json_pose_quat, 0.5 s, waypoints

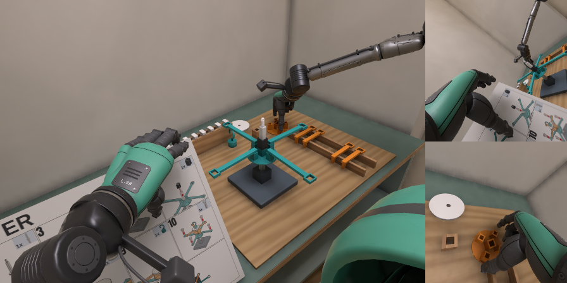R 656 -272 49, 4 6 -100, 83 -56 0, 58, tips 15 -3 125, 15 96 125, 6 43 74, -10 40 66, -21 39 60. L 405 250 266, 54 -39 -74, -34 70 -62, 96, tips 15 12 123, 21 -106 124, 4 -106 125, -13 -107 122, -28 -104 102. Base. Camera 75 360 565, 70 -43 -57, -57 -82 -9
{"right": {"position": [0.656, -0.272, 0.049], "rotation": [0.017, -0.882, -0.470, -0.034], "gripper": 0.058, "thumb": [0.015, -0.003, 0.125], "index": [0.015, 0.096, 0.125], "middle": [0.006, 0.043, 0.074], "ring": [-0.010, 0.040, 0.066], "little": [-0.021, 0.039, 0.060]}, "left": {"position": [0.405, 0.250, 0.266], "rotation": [0.220, -0.261, 0.896, -0.283], "gripper": 0.096, "thumb": [0.015, 0.012, 0.123], "index": [0.021, -0.106, 0.124], "middle": [0.004, -0.106, 0.125], "ring": [-0.013, -0.107, 0.122], "little": [-0.028, -0.104, 0.102]}, "base": [0.000, 0.000, 0.000]}

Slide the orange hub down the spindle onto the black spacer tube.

{"right": {"position": [0.657, -0.272, 0.036], "gripper": 0.052, "thumb": [0.015, 0.001, 0.125], "index": [0.015, 0.091, 0.125]}}
